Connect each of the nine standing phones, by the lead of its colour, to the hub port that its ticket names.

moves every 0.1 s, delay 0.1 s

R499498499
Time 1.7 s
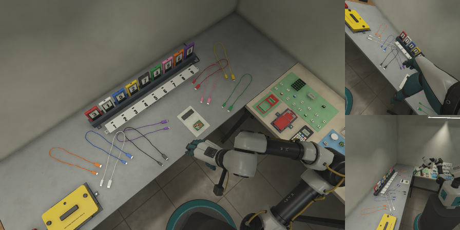C568 R528704282500600500417500556096t515488623i521606624m504606625r487607622l472604602e626667270

R499496499
R500491498e502497502
R500484498e502488501
R500477498e503479499
R499474498e502475497
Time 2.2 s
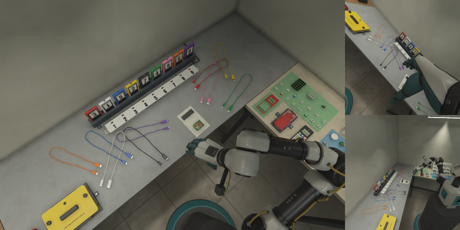C568 R528700282500600500417500556096t515488623i521606624m504606625r487607622l472604602e627664269

R499474498e502475497
R498476499e502478500
R498477499e502479500
R498479500e502480501
R498479499e502481501
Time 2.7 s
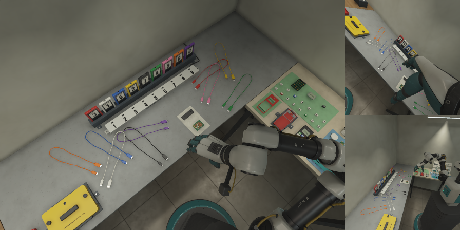C568 R528687282500600500417500556096t515488623i521606624m504606625r487607622l472604602e627648266

R498480499e502482502
R498480499e502482502
R498479499e502482502
R498480499e502482503
R498480499e501482503
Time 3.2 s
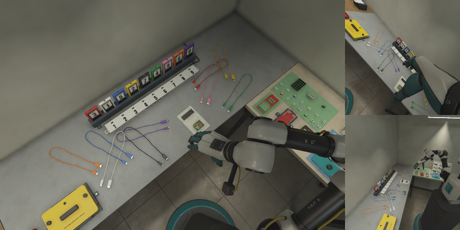C568 R528677282500600500417500556096t515488623i521606624m504606625r487607622l472604602e627636264

R498479499e501482503
R498479499e501482503
R498481500e501484505
R498487500e501489508
hold
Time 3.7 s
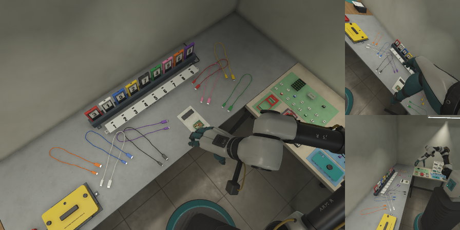C568 R528667282500600500417500556096t515488623i521606624m504606625r487607622l472604602e627624264

R498499499
hold
hold
hold
hold
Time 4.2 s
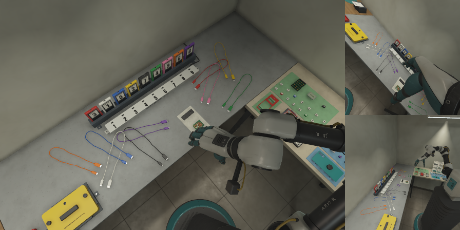C568 R528667282500600500417500556096t515488623i521606624m504606625r487607622l472604602e627622265

Rm500499500
Ri498500500m500485500r500492501l500499501
Ri496500500m500453485r500462496l502480507
Ri495500500m501444465r502437471l505448498
Rm502457453r502445450l507437471
Ri498500500m502481463r502472451l505457452
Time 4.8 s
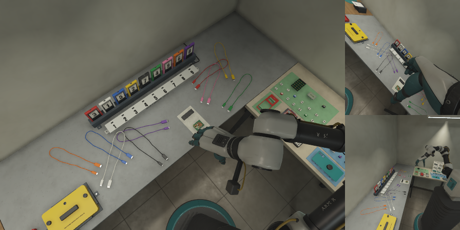C568 R528667282500600500417500556081t515488623i518606624m504562612r487568617l474582609e627622265

Rr501495472
Rl500500481
Rr500501497
Rr500500498
R496498501500500501500
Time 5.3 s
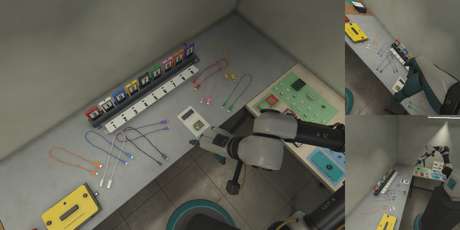C568 R528667282500600500417500556072t515488623i516605624m506543575r490540568l478539561e627622265

R492497504501500502500
R488496509502500503500
R483495513502500505500
R479494517503500507500
R476494520504500508500
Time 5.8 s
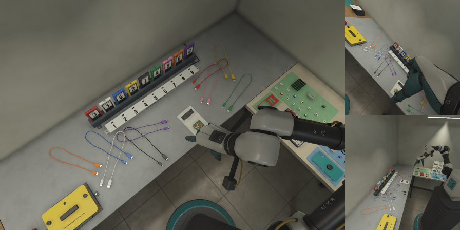C568 R524666286495600502417495555072t515488623i516605624m506543575r490540566l478538560e625620265

R474493524505500509500
R471492528506500510500
R469491531507500511500
R468491532509499512500
R467490534511499513500
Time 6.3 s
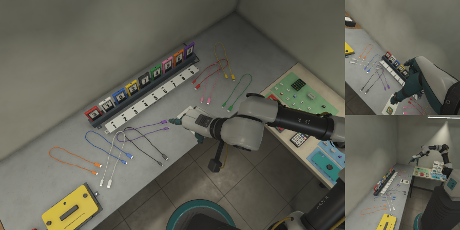C568 R510663300479597511419477554072t515488623i516605624m506543575r490540566l478538560e617616267

R467490535512498513500
R466489535513497512500
R467489533514496512500
R468490531515496512500
R469491527515495512500
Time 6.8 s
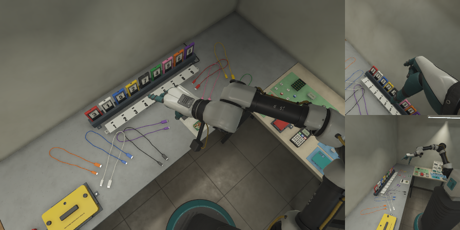C568 R492658319458586529425449542072t515488623i516605624m506543575r490540566l478538560e603612271

R469491523515494512500
R471492519516493511500
R473494515516492510500
R475496510515492509500
R477497505514491509500
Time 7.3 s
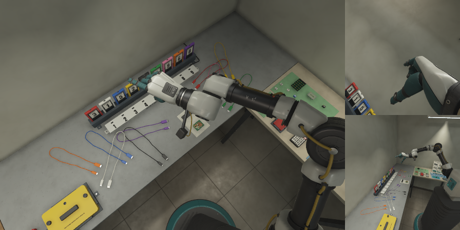C568 R475654332439566544433427517072t515488623i516606624m506543575r490540566l478538560e587613275

R479498502513491508500
R481499498512491507500
R484501496511492507500
R487502494509492506500
R489501494507493505500
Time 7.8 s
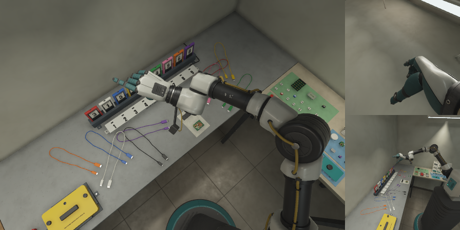C568 R464653334424547545443418489072t515488623i516606624m506543575r490540566l478538560e574617279

R492501494506494503500
R494501494505496503500
R496500495503497502500
R498499496502498501500
hold
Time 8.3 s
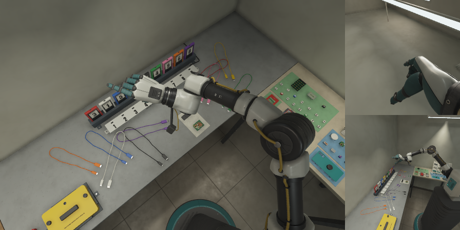C568 R459654332417537542450417476072t515488623i516605624m506543575r490540566l478538560e568620280

hold
hold
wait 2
R501496497
hold
hold
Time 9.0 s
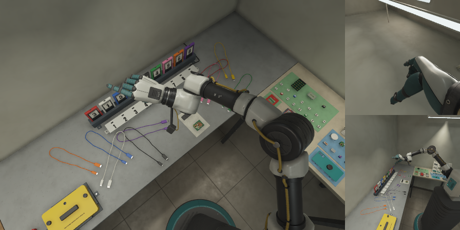C568 R459654331417537542450417475072t515488623i516605624m506543575r490540566l478538560e568620280

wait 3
R501499498499500500500
R502499498496500501500
R503500498493500502500
R505502499491500502500
R506503499488500503500
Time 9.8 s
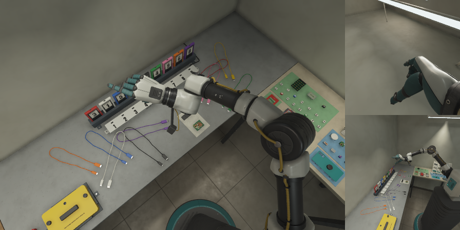C568 R460654331416538539451415479072t515488623i516605624m506543575r490540566l478538560e568620280

R507504500485500503500
R508505500482500504500
R509505500479500505500
R511506500477499506500
R512507500475499507500
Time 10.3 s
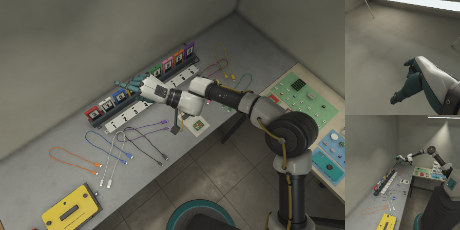C568 R463658332414542527457410505072t515488623i516605624m506543575r490540566l478538560e572622282

R513507500472499508500
R513507500470499509500
R514507500468499510500
R515507500466499511500
R516507501464500513500
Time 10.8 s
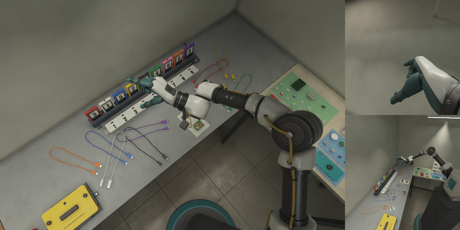C568 R470662332407537504470419550072t515488623i516605624m506543575r490540566l478538560e579626286

R516508501462500514500
R517509501461499515500
R517508501461499516500
R518509502460499517500
R518510502459499518500
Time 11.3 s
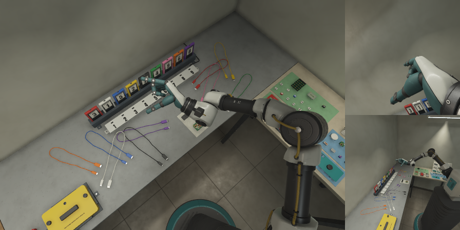C568 R478666333401507487485465592072t515488623i516605624m506543575r490540566l478538560e588633289

R518511503458500519500
R518512502458500520500
R519513502458500521500
R519514502458501522500
R518516501458501522500
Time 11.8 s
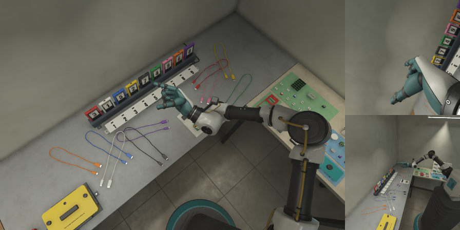C568 R488671335407465497484535593072t515488623i516605624m506543575r490540566l478538560e598641291

R517518500458501523500
R516519499459501523500
R515520497459502523500
R514520495460502522500
R513521494461502522500
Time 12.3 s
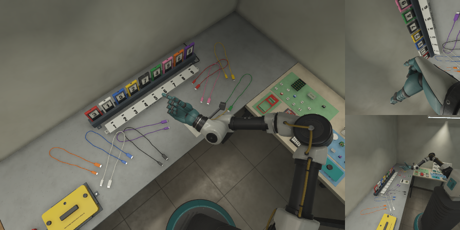C568 R498681338428442537461579548072t515488623i516605624m506543575r490540566l478538560e606651292

R511521493463503522500
R509521491464503521500
R508520489466503520500
R506518488468503519500
R505517486469503518500
